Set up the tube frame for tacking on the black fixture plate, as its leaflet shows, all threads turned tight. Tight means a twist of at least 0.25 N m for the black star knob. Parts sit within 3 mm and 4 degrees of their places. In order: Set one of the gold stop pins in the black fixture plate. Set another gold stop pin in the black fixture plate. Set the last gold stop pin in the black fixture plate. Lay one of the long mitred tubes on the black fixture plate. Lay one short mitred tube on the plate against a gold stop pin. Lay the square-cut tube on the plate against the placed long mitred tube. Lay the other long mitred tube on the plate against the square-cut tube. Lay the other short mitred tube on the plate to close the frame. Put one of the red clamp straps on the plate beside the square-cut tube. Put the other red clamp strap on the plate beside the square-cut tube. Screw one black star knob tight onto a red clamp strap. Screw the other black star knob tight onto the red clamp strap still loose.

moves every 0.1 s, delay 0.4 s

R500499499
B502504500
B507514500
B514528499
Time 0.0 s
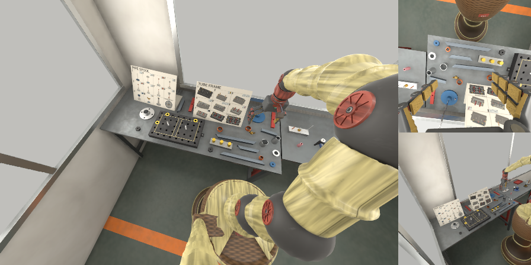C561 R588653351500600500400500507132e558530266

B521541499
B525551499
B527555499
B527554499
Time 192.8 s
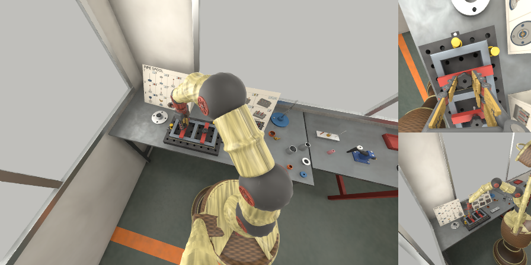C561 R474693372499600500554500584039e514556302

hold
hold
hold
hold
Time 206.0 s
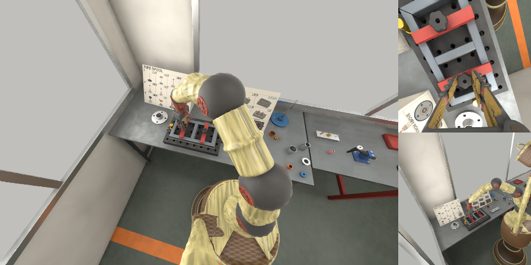C561 R474693372500600499434500425039e514557302

R500499501501563500500
R500499501501564500500
R500499501501564499500
R500499501501564499500
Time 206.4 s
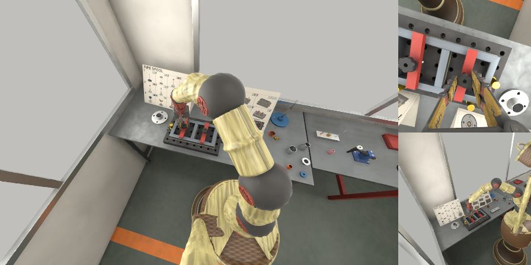C561 R474693372500600499400500505039e514557302

R500499501500563499500
R501499501500563500500
R501499501500563500500
R501499501500564500500
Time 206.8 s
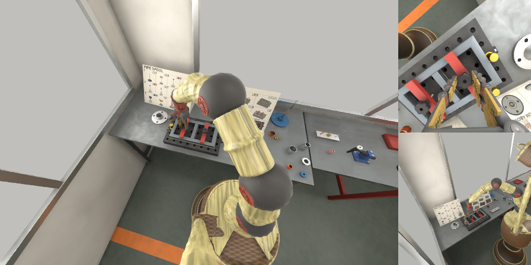C561 R474693372499600500441500581039e514557302

R501499500500560500513
R501498500500539499500
R501498500500516499500
hold
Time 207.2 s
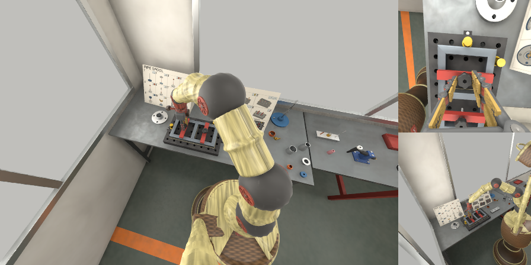C561 R474693372499600500525501597039e515557302

hold
hold
hold
hold
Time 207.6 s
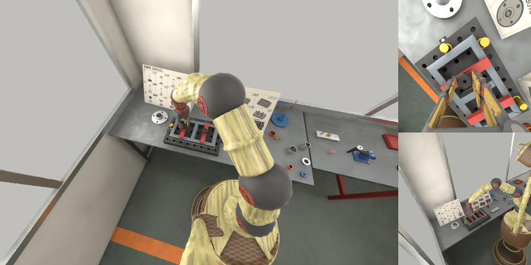C561 R474693372500600499574501568041e514557302

hold
R501499499500476501500
R501499499500451501500
R501498499500438501500
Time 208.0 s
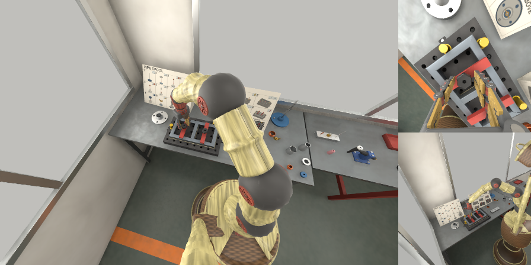C561 R474693372500600500574500568052e514556302

R501497499501437500500
R501498499501437500500
R501498499500437500500
R501498499499437500500
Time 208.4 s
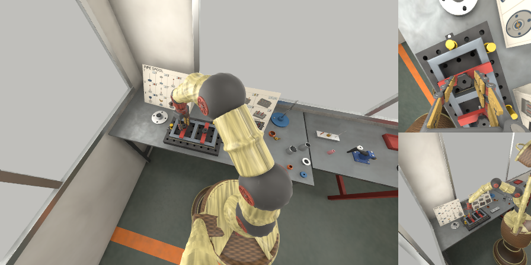C561 R474693372500600500548501587052e515557302

R501498499500436501500
R501499499500436501500
R501498499500437500500
R501498499500437500500
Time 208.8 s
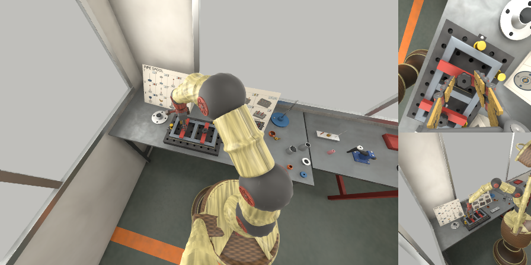C561 R474693372500600500463500593052e514556301

R501498499500437500500
R501498499500437501500
R501498499500436501500
R501498499500436500500
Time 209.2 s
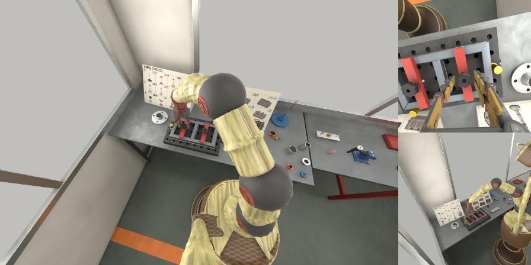C561 R474693372500600500404500530052e514556302

R501499499500437500500
R500498499500437500500
R501498499500437500500
R501498499500436501500
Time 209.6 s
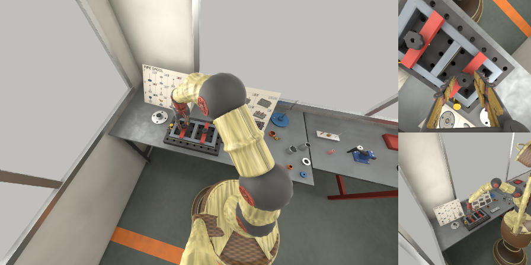C561 R474693372499600500417499444052e515556302

R501498498500436501500
R501498498500437501500
R501498499501437500500
R501498499500437500500
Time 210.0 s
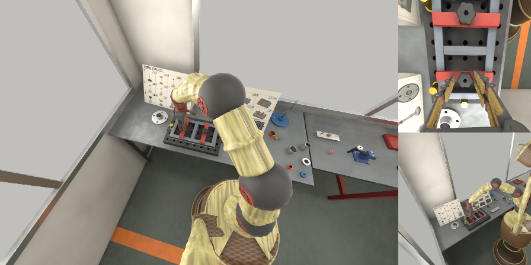C561 R474693372500600500491500400052e514557302

R501498499500437500500
R501498499500437501500
R501499499500440501460
R501498499500461501460
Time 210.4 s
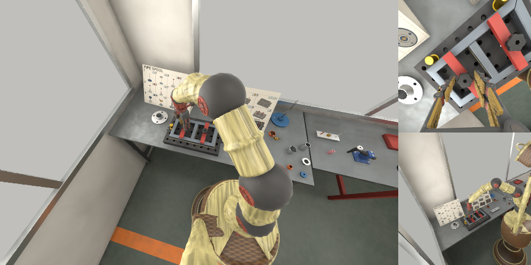C561 R474693372500600500572500430052e515556302

R501498499500484500460
hold
hold
R500498499500500500460
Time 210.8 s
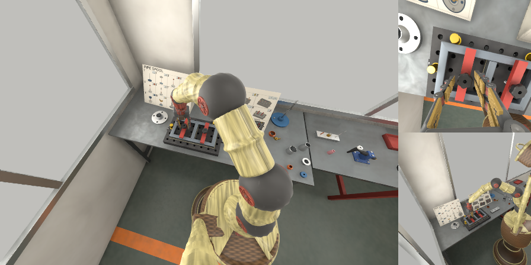C561 R474693372500600500599500510052e515556301

R500498499500500500460
R501498499500500500490
R501498499500500500490
R501498499500500500490
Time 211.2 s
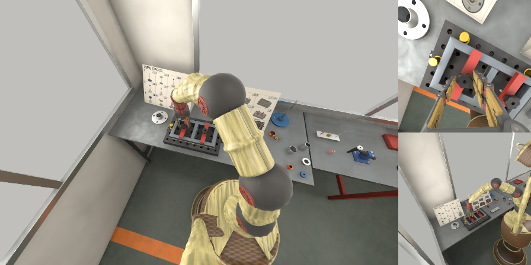C561 R475693372500600500597500524043e515556302

hold
hold
hold
hold
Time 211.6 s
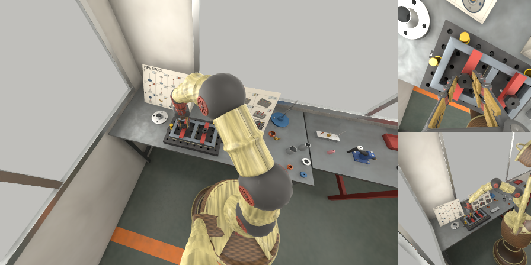C561 R474693372500600500597500524039e514557302

R501498499501525500500
R501498499501550500500
R501498499500563500500
R500498499500563500500
R500498499500563500500
R500498499500563500500
R500498499500563500500
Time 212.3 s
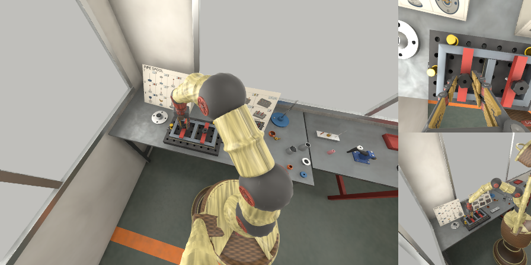C561 R474693372500600500598500481039e515556301

R499498499500564500500
R499498499500564500500
R499498500500563500500
R499498500500563500500
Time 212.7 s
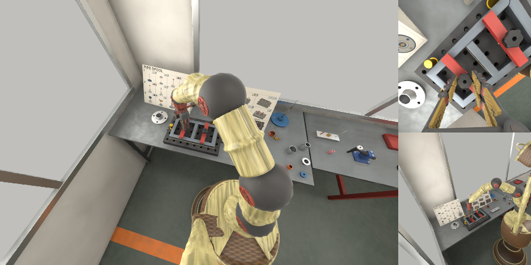C561 R474693372499600500548500412039e514556301

R499498500500563500500
R499498501501564501500
R499498501501564501500
R499498501501563500500
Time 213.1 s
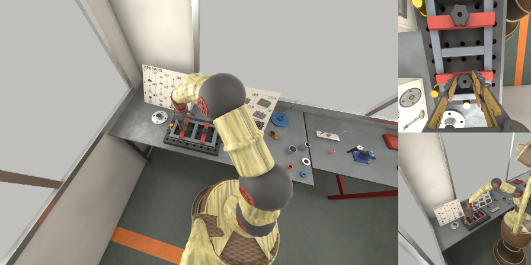C561 R475693372500600500462500408039e514556302

R499498501501563500500
R499498501501563500500
R500498501501564500500
R500498501501564500500
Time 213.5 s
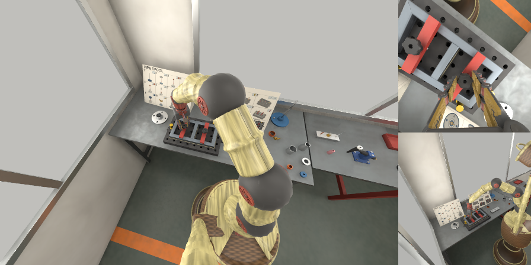C561 R474694372500600499404500472039e514557302

R500498501501563499500
R501498501500563499500
R501498501500563499500
R501498501500564500500
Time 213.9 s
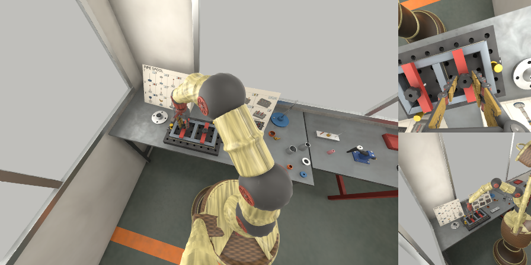C561 R474694372499600499418500557039e514557302

R501498501500564500500
R501498501500563499500
R501498500500559499513
R501498500500539500500
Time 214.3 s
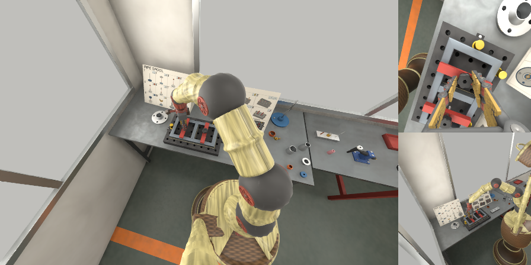C561 R474694372500600500492500600039e515557302

hold
hold
hold
hold
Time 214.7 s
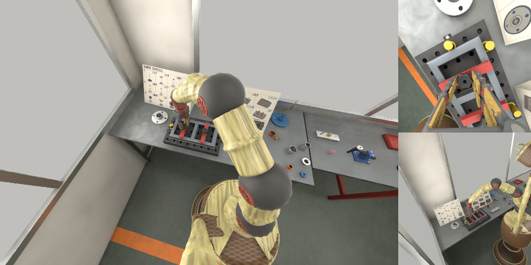C561 R474694372500600499569501572039e514557302

hold
hold
hold
hold
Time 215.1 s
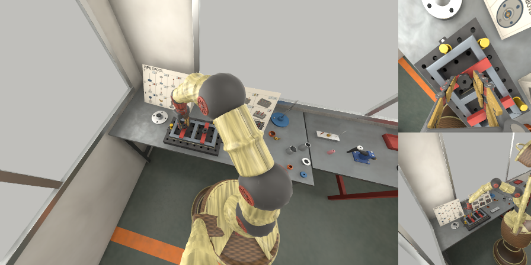C561 R474694372499600500573501568051e515557302

R501498499500478500500
R501498499500455500500
R501498499500443500500
R501499499500442500500
R501498499500442501500
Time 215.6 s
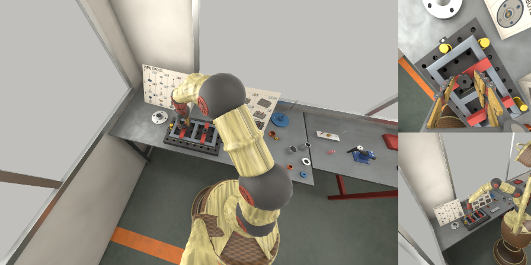C561 R474694372499600500572501570052e515557302

R501498498500443501500
R501498499500443501500
R501498499500443500500
R501498499500442500500
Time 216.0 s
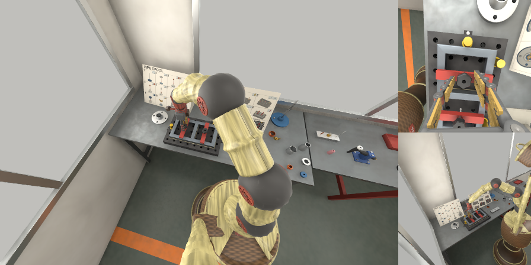C561 R474694372500600500501500600052e514557302

R501498499500442501500
R501498499500443501500
R501498499500443500500
R501498499500443500500
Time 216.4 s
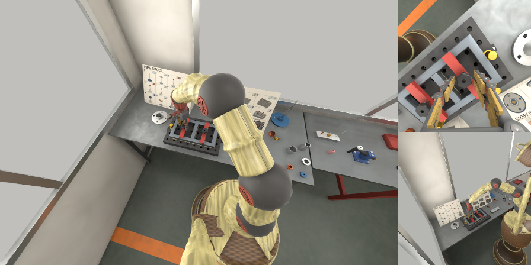C561 R474694372500600500429500570052e514557302

R501499499500442501500
R501498499500442501500
R501498498500446500460
R501498499501465500460
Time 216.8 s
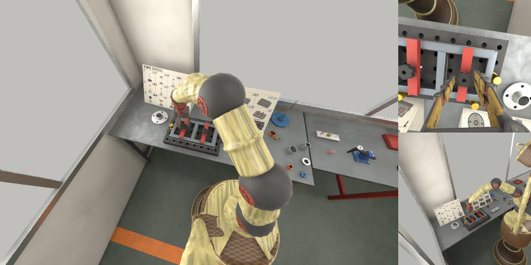C561 R474694372500600500400500497052e514557302

R501498499501486500460
hold
R501498499500500500460
R501499499500500500460
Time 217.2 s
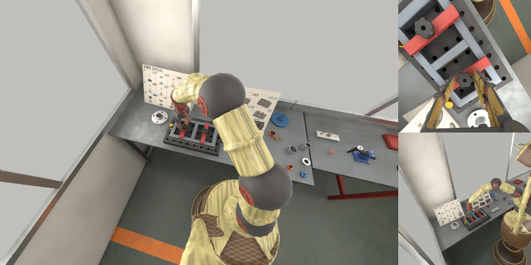C561 R474694372500600500430500428052e514557302

R501499499500500500490
R501499499500500500490
R501499499500500500490
hold
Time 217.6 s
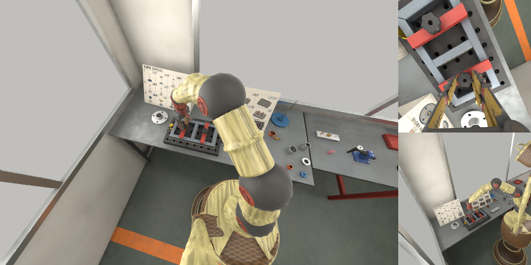C561 R474694372500600500434500425040e514556302

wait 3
R501499499500520500500
R501499499500540500500
R501499499500550500500
R501499499500550500500
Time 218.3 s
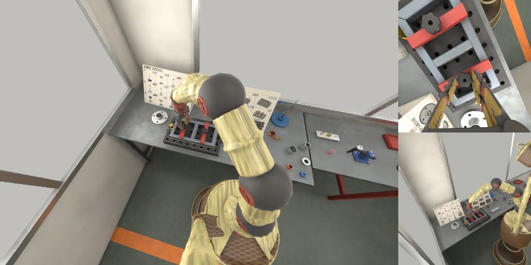C561 R474694372500600500434500425039e514557302

R500499499500551500500
R500499499500551500500
R500499499500551500500
R500499499500550500500
